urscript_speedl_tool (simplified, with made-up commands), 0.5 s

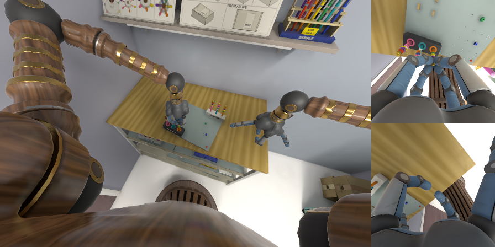R 402 629 317, 0 100 0, -40 0 -92, 18, tips 0 -19 163, 146 0 157, 0 19 163, -146 0 158. L -45 622 417, 0 100 0, 82 0 57, 7, tips 0 13 178, 13 1 178, 1 -14 178, -14 1 178. Base. Camera 1619, 0 84 54, 100 0 0

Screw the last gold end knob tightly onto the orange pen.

right: speedl(in_tool([0.000, 0.000, 0.000, 0.00, 0.00, 0.00]), a=5)
right: rq_move(231)
right: set_thumb([0.000, 0.000, 0.000])
right: set_index([0.000, 0.000, 0.000])
right: set_middle([0.000, 0.000, 0.000])
right: set_ring([0.000, 0.000, 0.000])
left: speedl(in_tool([0.000, 0.000, 0.000, 0.00, 0.00, 0.00]), a=5)
left: rq_move(236)
left: set_thumb([0.000, 0.015, 0.005])
left: set_index([0.019, -0.001, 0.007])
left: set_middle([-0.005, -0.019, 0.007])
left: set_ring([-0.017, 0.005, 0.007])
set_base([0.000, 0.000, 0.000])
